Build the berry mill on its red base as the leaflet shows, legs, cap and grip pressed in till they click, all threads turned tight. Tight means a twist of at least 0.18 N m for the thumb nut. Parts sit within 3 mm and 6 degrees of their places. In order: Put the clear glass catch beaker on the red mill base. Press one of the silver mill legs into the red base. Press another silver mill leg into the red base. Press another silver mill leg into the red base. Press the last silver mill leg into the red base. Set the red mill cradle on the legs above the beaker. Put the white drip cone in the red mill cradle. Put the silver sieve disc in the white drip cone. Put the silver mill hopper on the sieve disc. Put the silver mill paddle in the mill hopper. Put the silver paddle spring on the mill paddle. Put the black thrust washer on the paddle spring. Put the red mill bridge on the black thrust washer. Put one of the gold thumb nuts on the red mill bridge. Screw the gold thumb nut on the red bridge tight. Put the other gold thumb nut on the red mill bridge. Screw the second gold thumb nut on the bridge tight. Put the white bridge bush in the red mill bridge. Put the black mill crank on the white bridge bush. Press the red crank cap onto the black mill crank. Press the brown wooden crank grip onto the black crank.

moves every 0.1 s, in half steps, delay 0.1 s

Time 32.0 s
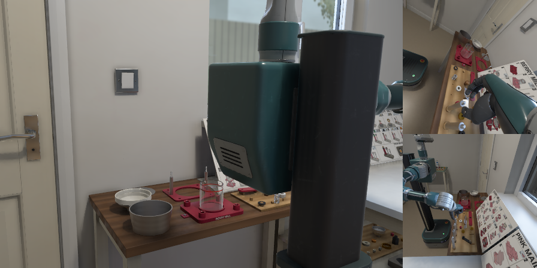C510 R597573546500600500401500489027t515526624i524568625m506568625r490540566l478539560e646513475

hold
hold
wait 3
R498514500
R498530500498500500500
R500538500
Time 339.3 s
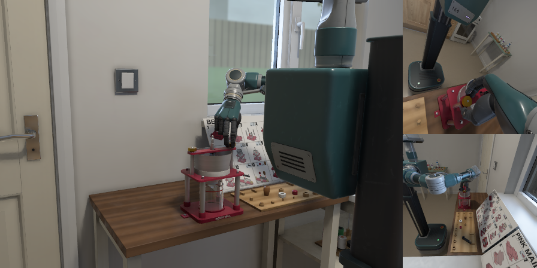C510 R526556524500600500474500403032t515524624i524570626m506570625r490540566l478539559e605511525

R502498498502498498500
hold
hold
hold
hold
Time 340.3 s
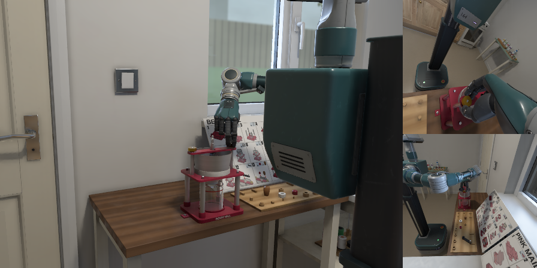C510 R526556525502600500481500402022t515528624i524565625m506565625r490540566l478539559e602511525

Rt501513497i499493499m500494498
R499498496500524500500r500500497
R501500496502566500500i499493498m499494498r500500497l500500498
R503500495502598502500t501512497l500500498e595492485
R503500495500610502500r500500497l500501498
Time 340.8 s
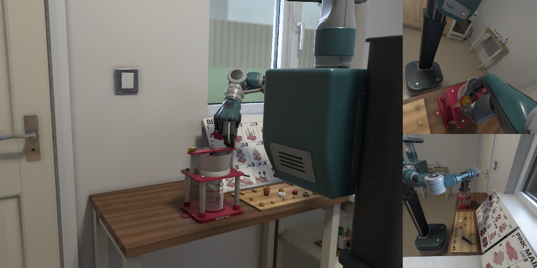C510 R526556525502600501454501411019t515530624i524564625m506564624r490540561l479539556e608511524

R501500496500612502500r500500497l501501498
R501500496500612502500e579480473
R501500496500604502500r500501497l500501498e564458472
R499500494500594502500
R499500494500588500500
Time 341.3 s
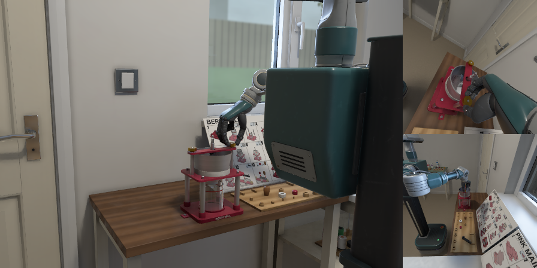C510 R526556524501600500401501485018t514531624i523564625m506564624r491541558l479541553e629505518

R499500494500586500500r499501499l500501499
R499500494500584500500e495468497
R499500494502584500500
R497500494502592500500t504511497r500502499e457468511
R497500494502600500500
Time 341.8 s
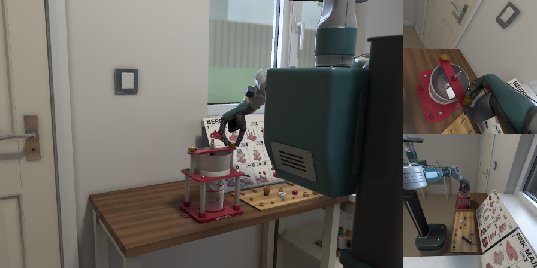C510 R526556524500600499417501556018t513531624i523564625m506564625r490542556l478542551e630497516

R495500495500606498500
R495500495500610498500e391466517
R495500495502614498500
R495500497502614498500
R495500497499614496500e385484500
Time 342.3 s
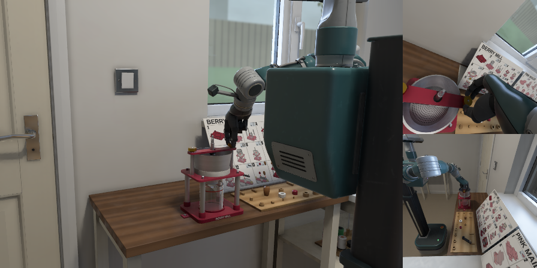C510 R526556524499600500496500600018t514531624i523564625m506564625r490543556l478542551e608489520

R495502495499610496500e390454481
R495500495501578496500e419452476
R497498494502536498500
Rm500492497
R497500496
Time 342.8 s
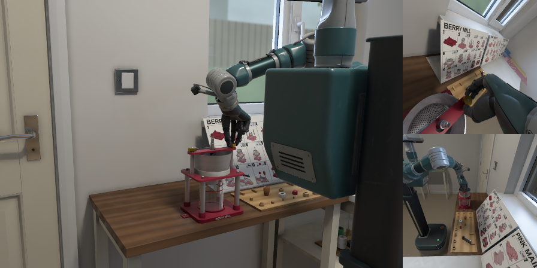C510 R526556524500600501557499582018t514532623i524565625m506565625r490543556l478542551e588482518

R497500496500500498500
Rt501506499i500495499m500495499
Rt500501500i500499500m500499500
Rt500499500i500501500m500501500
Rt500499500i499502500m500502500
Rt500498500i500502500m500502500
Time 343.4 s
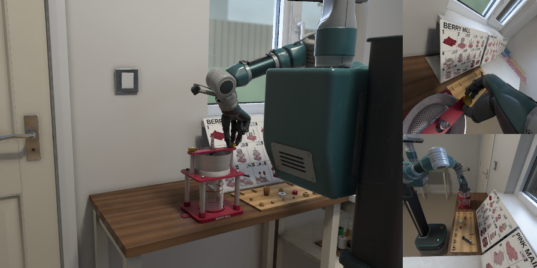C510 R526556524500600501557499582021t514530624i524566625m506566625r490543556l478542551e588482518

R497500496t500497500i500502500m500502500
Rt500496500i500503500m500503500
hold
Ri500501500m500502499
Rt501498500m500500499r500499502l500499501
R500498498500484500500m501500500r500496504l501498505
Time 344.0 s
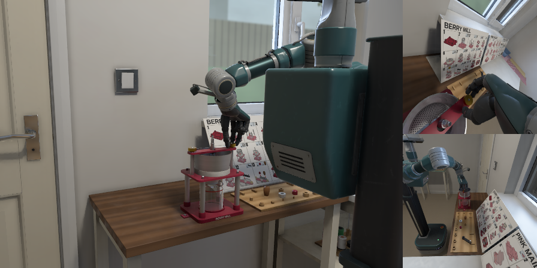C510 R525556524500600501557499582029t514526624i524570625m506570625r490543556l478542551e587482518

R502498498500444500500t501498501r500499505l500499503
R501498496500408500500r500499503l501498505e578496504
R503498495500390502500t500499500r500500502l500499504
R501498496500386502500t500499500r500500502e613512498
R502500498502386502500i500501500r500500502
